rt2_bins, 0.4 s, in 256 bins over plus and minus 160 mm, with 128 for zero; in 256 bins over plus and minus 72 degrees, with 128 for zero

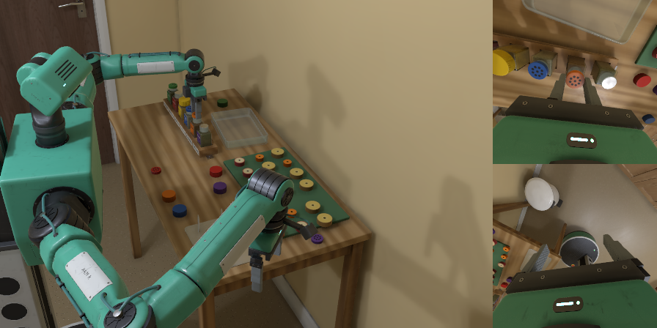R 502 -401 285, 0 0 -100, -56 -83 0, 110. L 481 616 124, -1 0 -100, 22 -98 0, 36. Base. Camera 263 -1279 1154, 18 81 -55, 98 -21 1

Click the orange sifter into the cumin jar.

0 128 127 128 128 128 128 0 127 127 109 128 128 128 200 128 128 128
